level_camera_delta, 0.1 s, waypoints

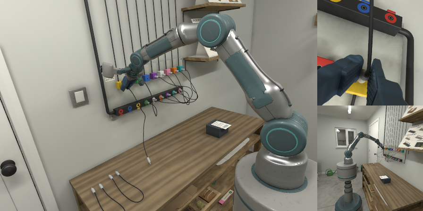R -223 274 1062, -52 69 51, -70 0 -71, 12. Base. Camera 716, -3 35 94, 100 9 0

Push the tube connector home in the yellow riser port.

R495500505500499500488 B500501500
